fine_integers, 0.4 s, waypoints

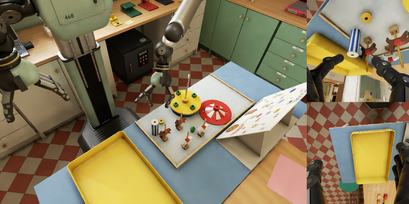R 425 -297 397, 0 0 -100, 0 100 0, 126, tips 0 -75 145, 23 74 147, 0 74 147, -23 74 147. L 485 107 150, 36 -40 -84, 68 73 -5, 50, tips 0 34 145, 23 -100 131, 0 -33 147, -23 -102 129. Base. Camera 913 -256 811, -52 40 -76, 62 78 -2
42530,-29746,39659,-8,-31397,19,12610,0,-7533,14508,2303,7366,14673,0,7366,14673,-2303,7366,14673,48479,10670,14951,9442,24361,-3431,4973,0,3419,14464,2303,-10043,13115,0,-3324,14664,-2303,-10233,12925,0,0,0

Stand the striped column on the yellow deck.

42497,-29791,39661,-6,-31394,21,12610,0,-7528,14510,2303,7360,14675,0,7361,14675,-2303,7360,14675,52075,5285,12950,9797,24148,-3524,4948,0,3395,14464,2303,-10331,12830,0,-3291,14593,-2303,-10257,12936,11,18,1
